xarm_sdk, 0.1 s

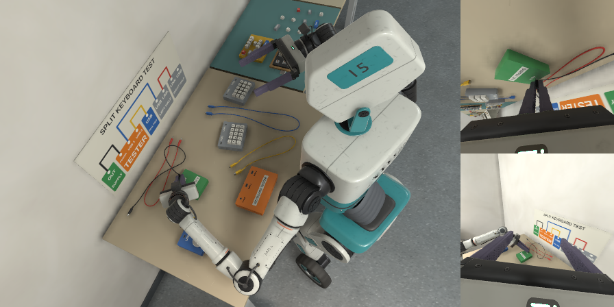R 396 78 1204, 41 89 -20, 91 -42 -5, 128. L 489 421 854, 68 -37 -63, 48 88 0, 9. Base. Camera -163 544 2017, 43 -25 -87, -69 -71 -14
right.set_servo_cartesian([396.0, 78.0, 1204.2, -167.4, -78.0, 52.7])
right.set_gripper_position(850)
left.set_servo_cartesian([488.5, 421.4, 853.6, 179.6, 50.7, 150.9])
left.set_gripper_position(57)
base.move(0.0, 0.0, 0.0)

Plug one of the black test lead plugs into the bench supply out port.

right.set_servo_cartesian([397.3, 79.1, 1203.7, -167.3, -77.9, 52.6])
left.set_servo_cartesian([486.4, 421.6, 834.0, 181.1, 48.2, 152.1])
left.set_gripper_position(0)
base.move(0.1, 0.0, 0.0)
